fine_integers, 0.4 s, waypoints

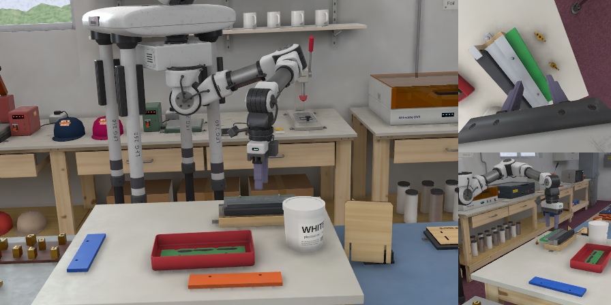R 698 8 932, -1 -1 -100, -71 71 0, 48. Camera 1985 -743 1422, -86 44 -26, 46 88 -4
69849,837,93168,11989,-28922,29,4755

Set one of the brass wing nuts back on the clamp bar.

67694,2910,93031,5010,-30914,142,4755
